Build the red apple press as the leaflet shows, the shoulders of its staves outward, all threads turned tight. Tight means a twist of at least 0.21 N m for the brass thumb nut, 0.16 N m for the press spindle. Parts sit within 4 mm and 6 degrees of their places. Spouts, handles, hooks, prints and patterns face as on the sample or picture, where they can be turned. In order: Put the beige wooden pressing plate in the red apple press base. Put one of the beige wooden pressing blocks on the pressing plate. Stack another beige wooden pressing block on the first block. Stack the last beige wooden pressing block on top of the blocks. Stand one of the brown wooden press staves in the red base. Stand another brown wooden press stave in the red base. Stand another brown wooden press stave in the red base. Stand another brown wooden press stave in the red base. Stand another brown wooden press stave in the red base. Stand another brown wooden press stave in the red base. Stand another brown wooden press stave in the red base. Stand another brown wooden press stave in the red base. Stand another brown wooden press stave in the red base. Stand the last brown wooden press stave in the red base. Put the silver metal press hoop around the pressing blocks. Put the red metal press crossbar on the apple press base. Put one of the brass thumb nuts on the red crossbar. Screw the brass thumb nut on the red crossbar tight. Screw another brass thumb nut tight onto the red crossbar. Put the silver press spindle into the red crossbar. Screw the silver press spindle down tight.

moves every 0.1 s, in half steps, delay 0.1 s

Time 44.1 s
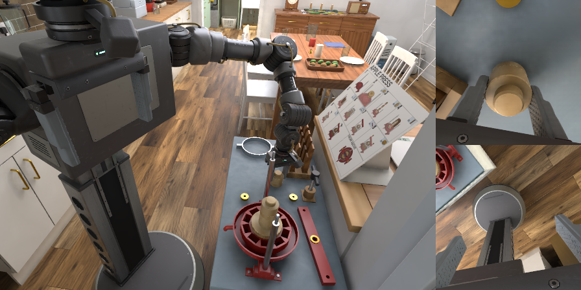C537 R467549319500600500446500416110e420486277 L564678434500600500403500474048e558567478

L515418428
L518408406500500500500e521446434
L515406399
L509406395
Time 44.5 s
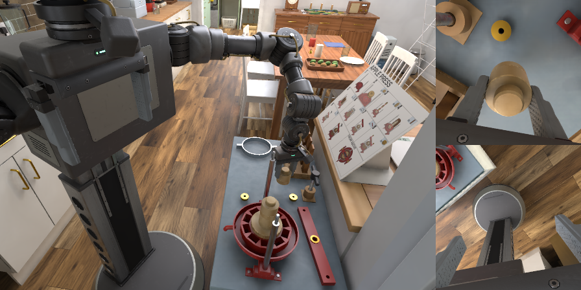C537 R466549319500600500446500416110e420485277 L567663421500600500404500474048e561559471

L502406395
L487406399
L472406403
L451408406e493432418
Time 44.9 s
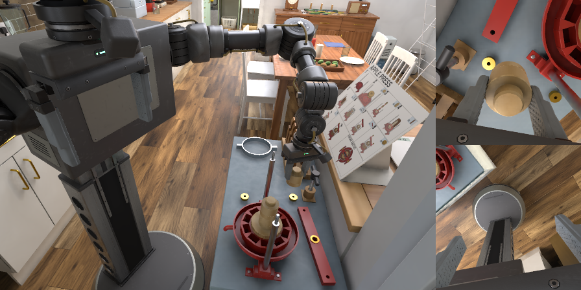C537 R467549319500600500446500416110e420485277 L568644401500600500404500474048e563549455

L434414409e487426416
L418430415e483436415
L409450421e480456416
L413476429499502502500e475462415
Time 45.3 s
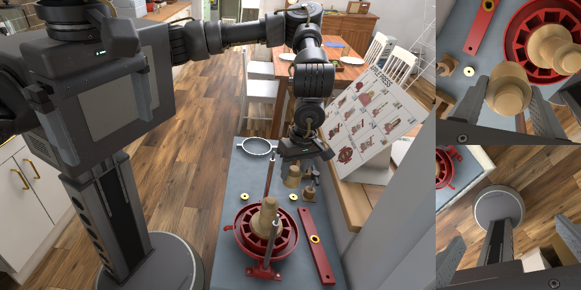C537 R467549319500600500446500416110e420485277 L556628382501600500404500473048e561536438

L430498440e477478424
L455518462e486498449
L478530483
L493522495
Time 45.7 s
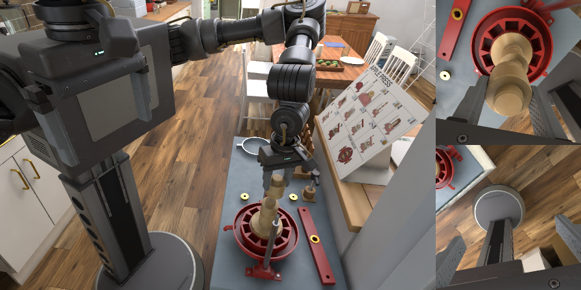C537 R466549319500600500446500416110e420485276 L542626370500600500403500474048e557531424

L500510500
hold
hold
hold
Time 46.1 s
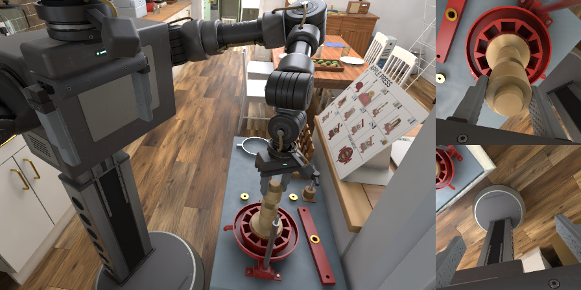C537 R467549319500600500446500416110e420485276 L542629370500600499403500474048e557533422

L500500500
L500504500
L500508500
L499510502
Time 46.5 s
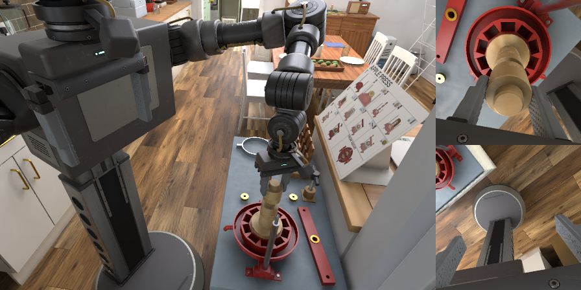C537 R466549319500600500446500416110e420485276 L541629369500600500403500474048e557533422

L499512502
L500512500
L500512500
L500512500
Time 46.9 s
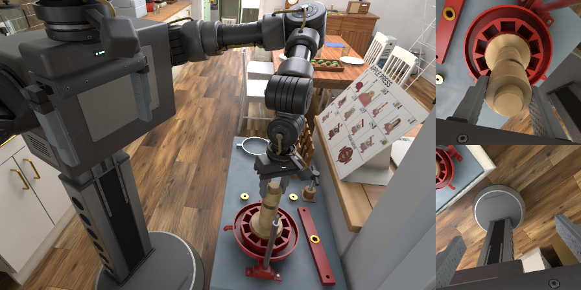C537 R466549319500600500446500416110e420485276 L541632369500600500403500474048e558535422

L500512500
L500512500
L499512502
L499508502
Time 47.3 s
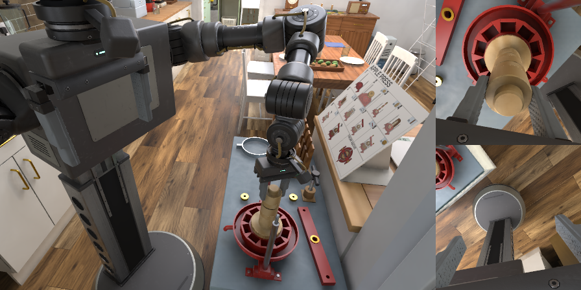C537 R467549319500600500446500416110e420485276 L541634369500600500403500474048e558537421

hold
L500500500
hold
hold
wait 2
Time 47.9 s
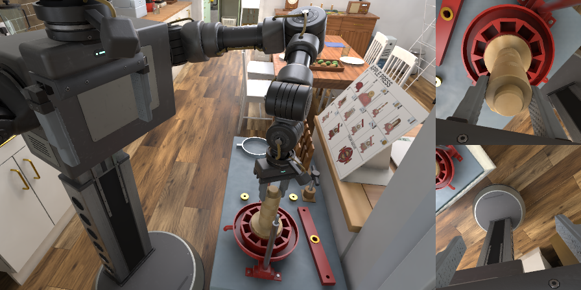C537 R466549319500600500446500416110e420485276 L541635369500600500403500474048e558537421

hold
L500500500500500500512
hold
hold
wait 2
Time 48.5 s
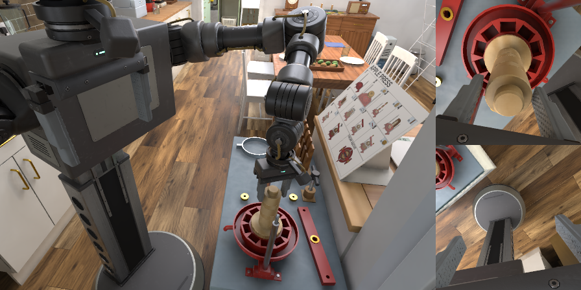C537 R466549319500600500446500416110e420485276 L541635369500600500403500474060e558537421

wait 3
L500476500
L502454501
L507438507
L518440517
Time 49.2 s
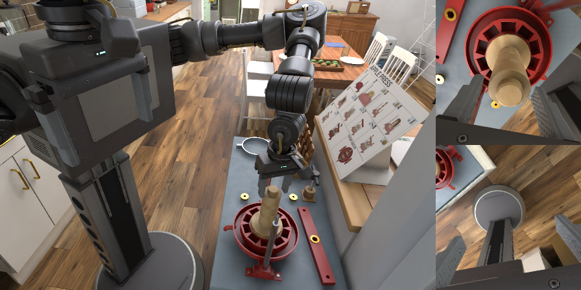C537 R467549319500600500446500416110e420485276 L542629370500600500403500474060e558534422

L542452541
L566472567
L581490594
L583504610e512500610
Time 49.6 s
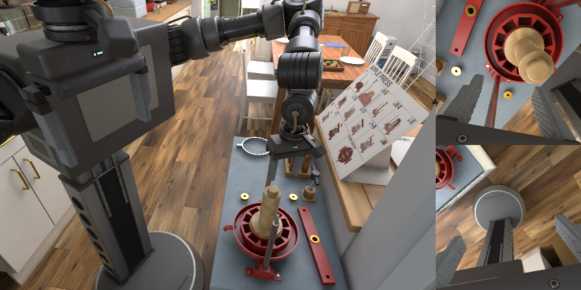C537 R466549319500600500446500416110e420485276 L551621379500600499403500474060e559528433

L575514617
L566520620
L556526623501500498500
L554530624501504498500
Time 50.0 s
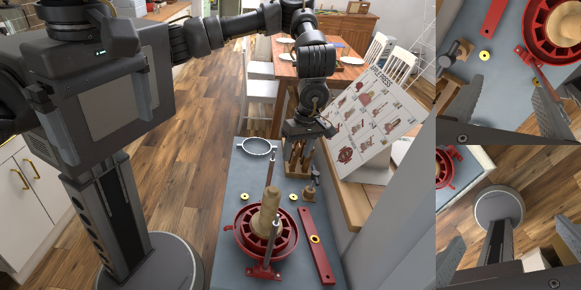C537 R467549319500600500446500416110e420485276 L565624402499600499403499474060e560530456

L551534627501522498500e484522605
L551538627501542498500
L549540623500554500500
L548544618500554500500e476544585
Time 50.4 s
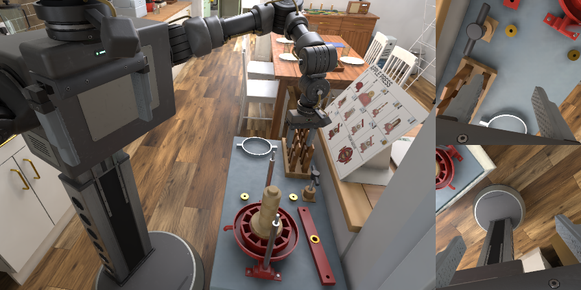C537 R467549319500600500446500416110e420485276 L575631427500600500400500493060e557535477

L545546601501538498500e479544566
L540546580
L528544548
L513540523e499532509
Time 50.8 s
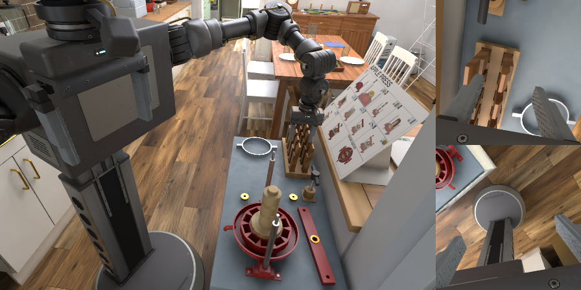C537 R467549319500600500446500416110e420485276 L583640446500600500401500514060e553543491

L502526504e502526501
L500510500
hold
hold
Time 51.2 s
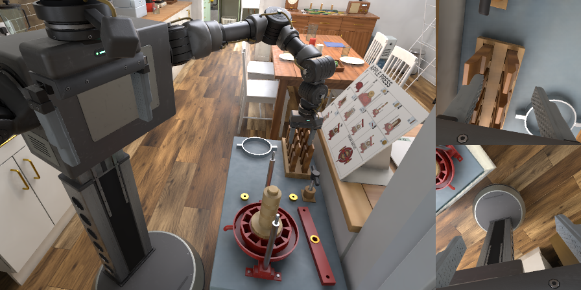C537 R467549319500600500446500416110e420485276 L584644448500600500401500514060e553547492

hold
L498500499500500500462
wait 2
L500498500
hold
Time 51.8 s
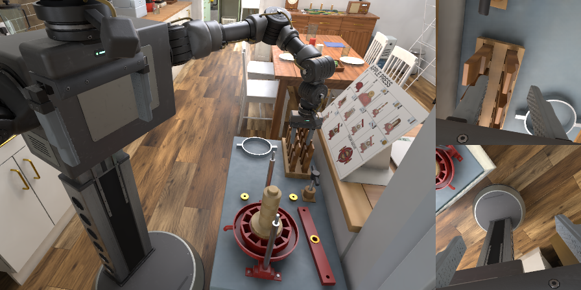C537 R467549319500600500446500416110e420485276 L584644448500600500401500514042e553547492

hold
hold
hold
L500512500
L500524500
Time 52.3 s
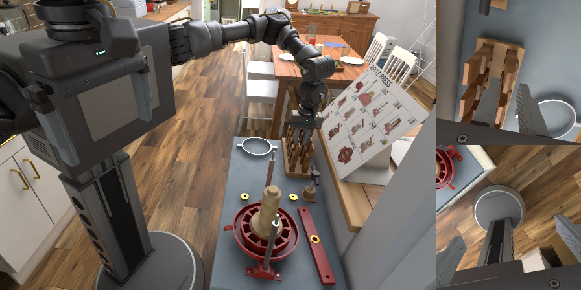C537 R467549319500600500446500416110e420485276 L584644448500600500401500514022e553547492

L499534502
L499536502
L498534499
L498526499
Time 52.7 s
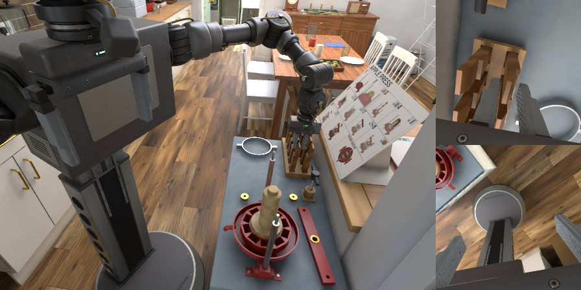C537 R467549319500600500446500416110e420485276 L584651448500600500401500514022e553550491

hold
hold
hold
L500500500500500500478
hold
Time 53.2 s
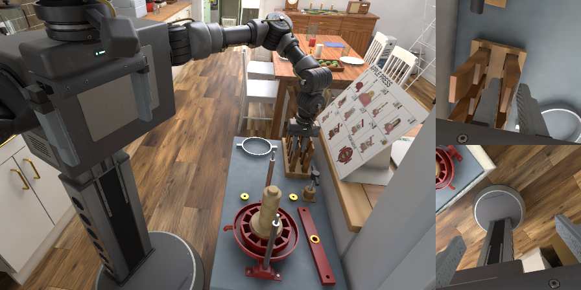C537 R466549319500600500446500416110e420485276 L584653448500600500401500514022e554552490

hold
hold
hold
hold
L499476502
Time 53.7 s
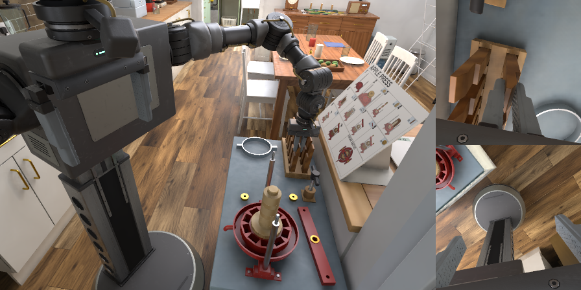C537 R466549319500600500446500416110e420485276 L584654448500600500401500514011e554552490

L498450499
L493422486500494500500
L484410467500484500500
L470412434500468500500
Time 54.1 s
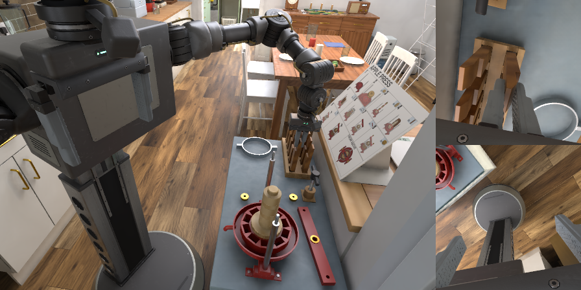C537 R467549319500600500446500416110e420485276 L583645447500600500401500513011e553548492

L459426404502454501500e520458446
L455444382501442503500e528458420
L454458372499434502500e528456398
L459468368499426502500e526464387
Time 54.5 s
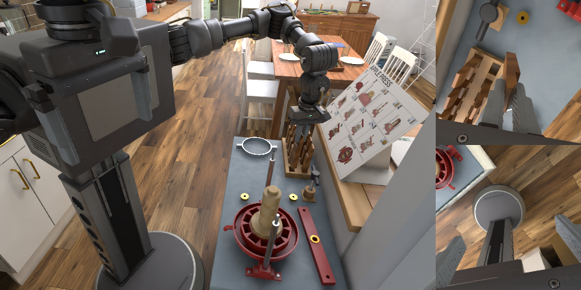C537 R466549319500600500446500416110e420485277 L577630430500600500401500484011e556540483

L464476364500422500500e523474378
L471482364500422500500e515474372
L475486359500420500500e506476364
L478488359500424500500e499490366
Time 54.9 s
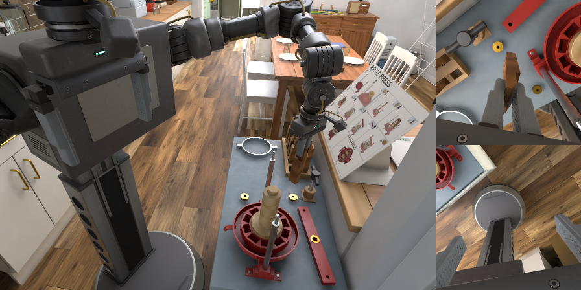C537 R466549319500600500446500416110e420485276 L570625404500600500422500437011e561534459

L473494358498426499500e493504369
L460500366498432499500e484502375
L445504375498440499500e474496378
L420508394499454502500e471500393
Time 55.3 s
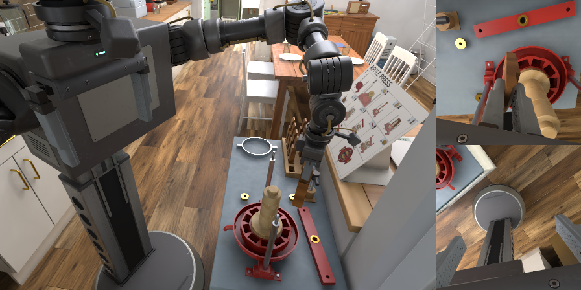C537 R467549319500600500446500416110e420485277 L565624376500600500462501407011e560533433

L400516415499468502500
L396526439
L411534461500494500500
L445540482
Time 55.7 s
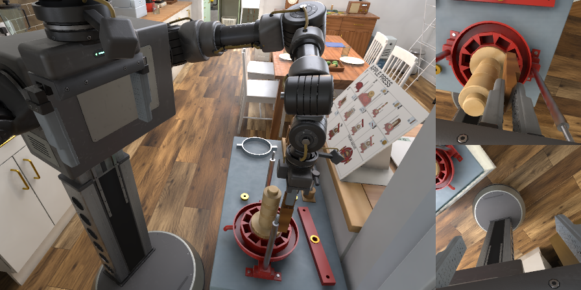C537 R466549319500600500446500416110e420485277 L547627358500600500485500401011e555535414

L473540494
L493526500
hold
hold
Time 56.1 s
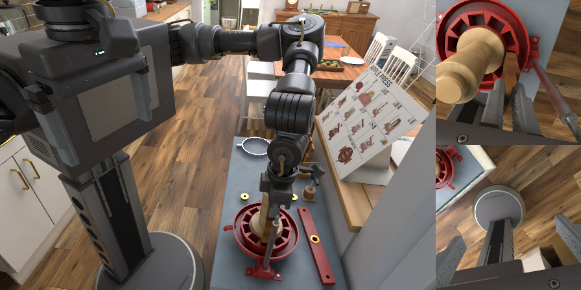C537 R467549319500600500446500416110e420485277 L539634355500600500486500401011e553540408

hold
hold
hold
L502502501498500499500
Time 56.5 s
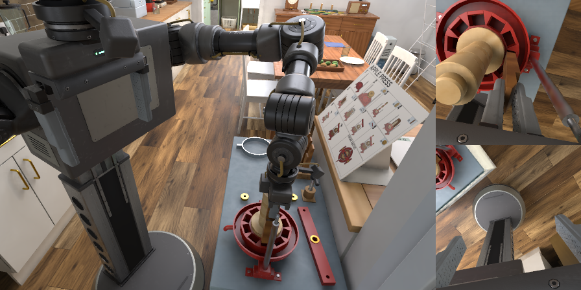C537 R466549319500600500446500416110e420485276 L539634355500600500486500401011e553540409

L502506501496500499500
L501510503
L499512502
L500514500499500502500
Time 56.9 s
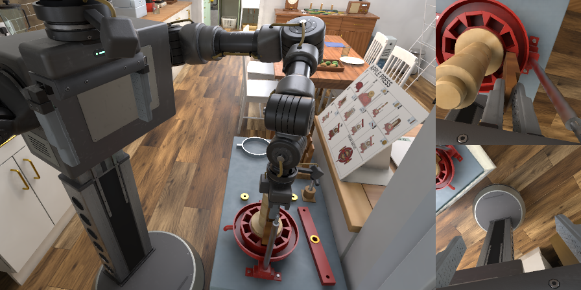C537 R467549319500600500446500416110e420485276 L540636355500600498486498401011e554541410

L500514500
L500512500
L500510500
L500510500
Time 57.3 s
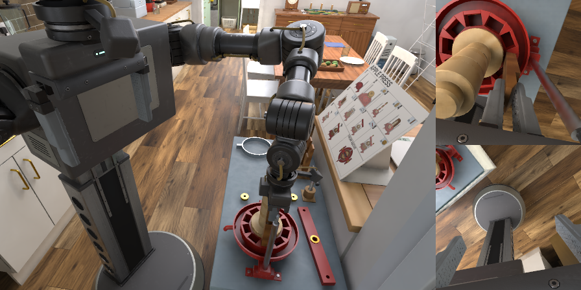C537 R467549319500600500446500416110e420485276 L540638355499600498486498401011e555543410

L499512502
L499512502
L500512500
L500512500
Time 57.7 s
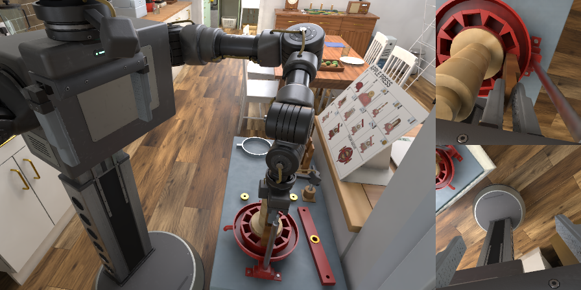C537 R466549319500600500446500416110e420485276 L539641355499600498486498401011e555545410

L500512500
L500512500
L500512500
L500510500
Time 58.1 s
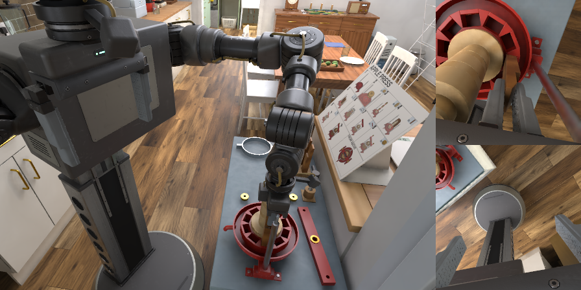C537 R466549319500600500446500416110e420485276 L540643355499600498486498401011e555547409

hold
hold
L500500500
hold
hold
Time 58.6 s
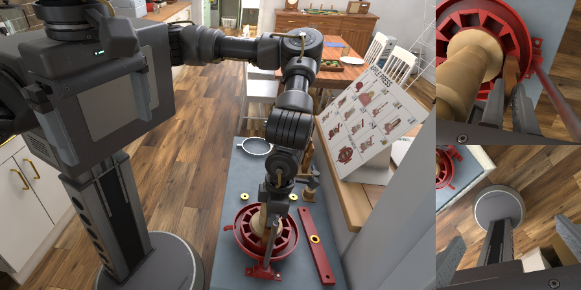C537 R466549319500600500446500416110e420485276 L540644355500600498486498401011e555548409

hold
hold
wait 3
L500500500500500500511
hold
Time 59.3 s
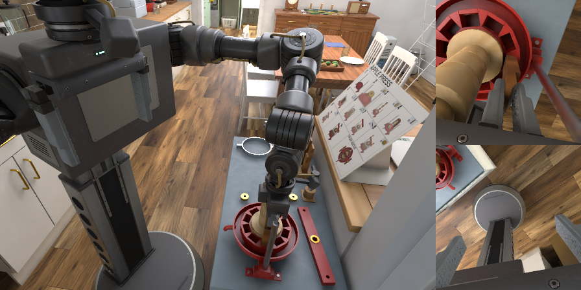C537 R466549319500600500446500416110e420485276 L540644355500600498486498401011e555547409

hold
hold
hold
hold
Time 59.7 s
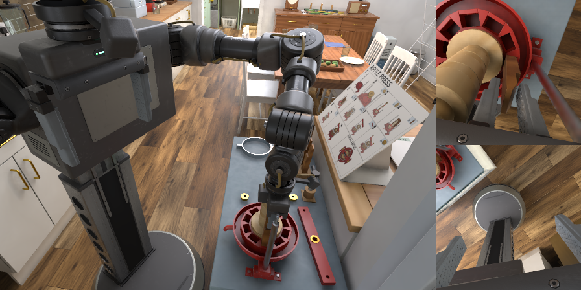C537 R466549319500600500446500416110e420485276 L540644355500600498486498401022e555548409

hold
hold
hold
hold
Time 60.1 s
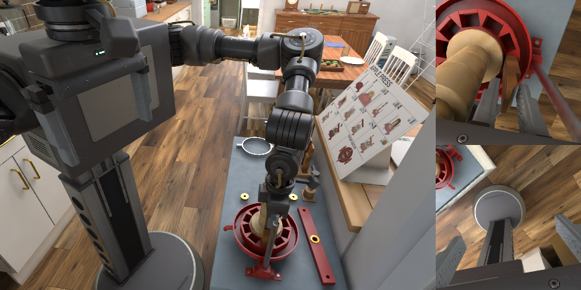C537 R466549319500600500446500416110e420485276 L540644355500600498486498401022e555548409

hold
hold
hold
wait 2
L500496500
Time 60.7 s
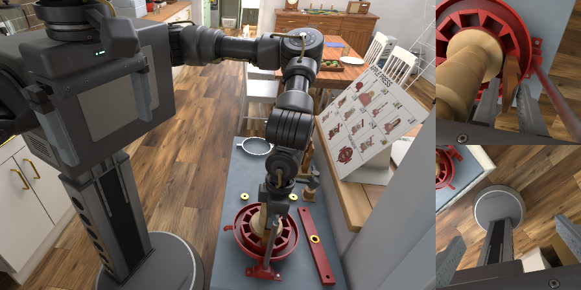C537 R466549319500600500446500416110e420485276 L540644355500600498486498401022e555548409

L499480502503500499500
L501458503
L504426505503500499500
L509404511e495418518
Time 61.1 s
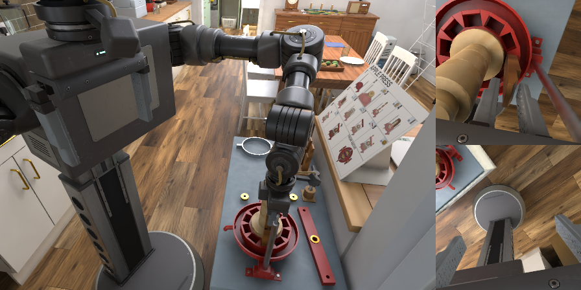C537 R467549319500600500446500416110e420485276 L540640355500600499486499401022e554545409

L520402531e497406537
L536418551e505422559
L555446576500492500500
L571470595500482500500
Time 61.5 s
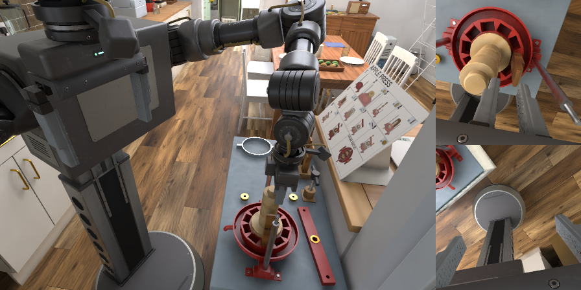C537 R466549319500600500446500416110e420485276 L543622360500600500486500401022e554529416

L578496606502466501500
L579512607502454501500
L577524608500440500500e518518604
L572526607500434500500e512522603
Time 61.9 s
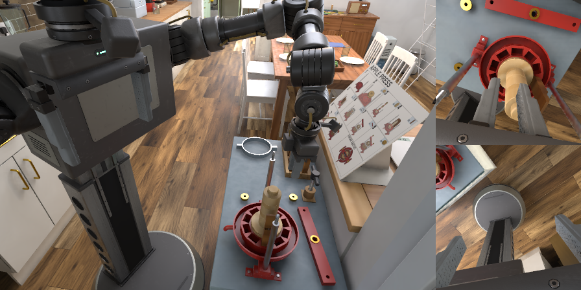C537 R467549319500600500447500416110e420485276 L558620380500600500506500400022e559528437

L568528607500430500500e507528599
L565530610500426500500e503532599
L566530613501424498500
L568532614501424498500
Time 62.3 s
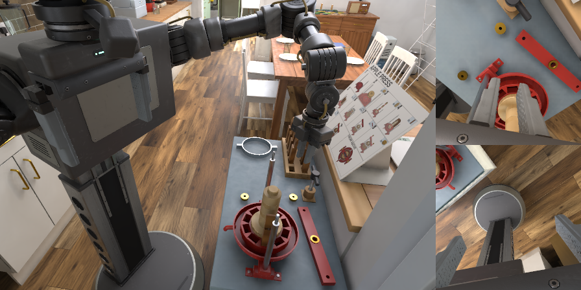C537 R466549319500600500446500416110e420486277 L571625402500600499552500414022e561534458

L566532613500426500500
L565532610500430500500
L565534607500436500500e486528563
L564536604501442498500e487524551
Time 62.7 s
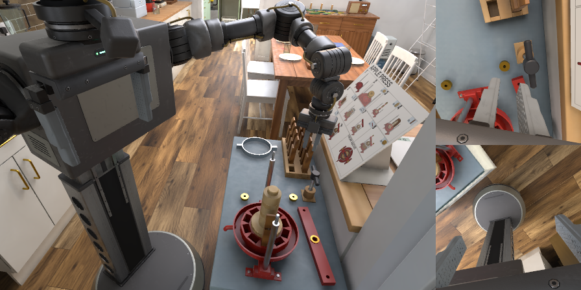C537 R467549319500600500446500416110e420485276 L584632425500600499587500451022e559540475

L555538590501454498500e491528535
L544540574500468500500e494532523
L528538544500482500500
L514536522
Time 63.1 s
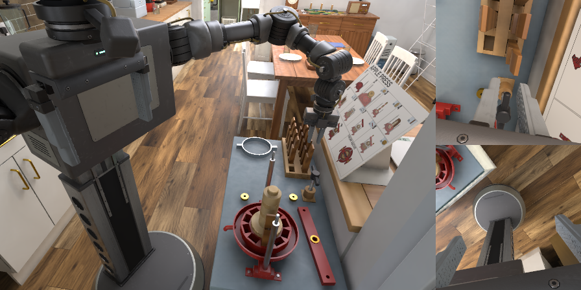C537 R467549319500600500446500416110e420485276 L595639443500600500598500482022e556546484

L504524505
hold
hold
hold
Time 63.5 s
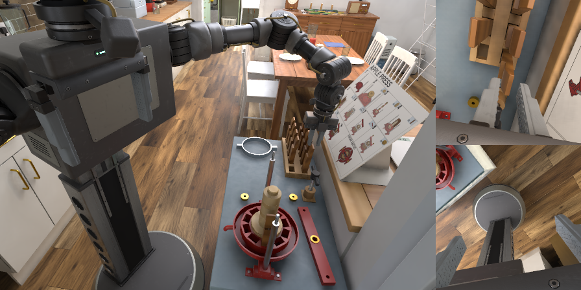C537 R467549319500600500446500416110e420486277 L597644446500600500599500486022e557549484

hold
L500512500
L498524499
L497534501
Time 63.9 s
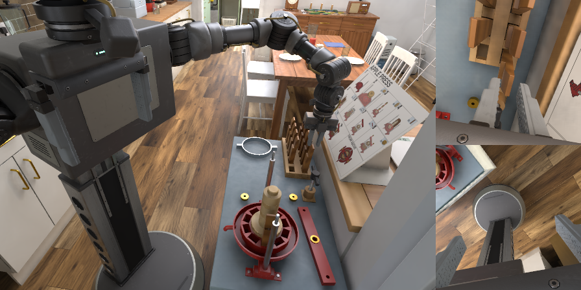C537 R466549319500600500446500416110e420486277 L597646446500600500599500485022e557549484

L498536499
L497532501
L498524499
L497514501
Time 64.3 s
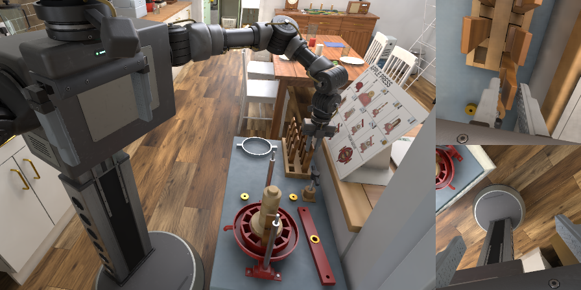C537 R467549319500600500446500416110e420486277 L596652446500600500599500485022e557553482

hold
L500500500
hold
hold
L500500500500500500478
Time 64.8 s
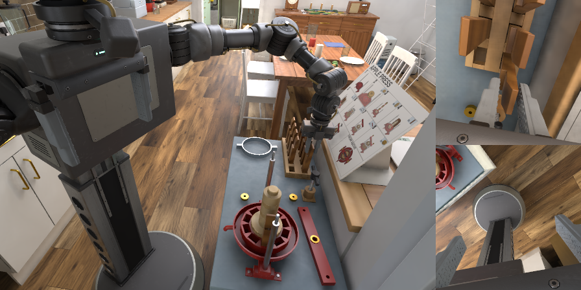C537 R466549319500600500446500416110e420486277 L596654446500600500599500485022e557554482

hold
hold
hold
hold
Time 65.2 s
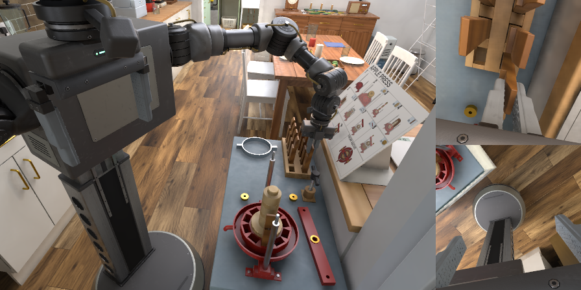C537 R466549319500600500446500416110e420486277 L596654446500600500599500485011e557554482

hold
L500478500
L498456499
L496428492500512500500
L486414481500526500500
L470410455500546500500e497444498
